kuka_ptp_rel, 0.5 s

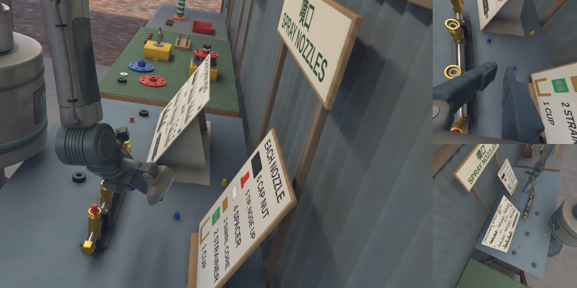R joints 59 60 103 60 50 11, 412 -324 936, 47 50 -73, 80 -59 12, 17. Torso joints 373. Base. Camera 317 -1025 1460, 29 83 -48, 96 -24 16

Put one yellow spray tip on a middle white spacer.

PTP_REL {A1 -13.09, A2 -4.77, A3 0.49, A4 6.71, A5 -5.59, A6 10.79}
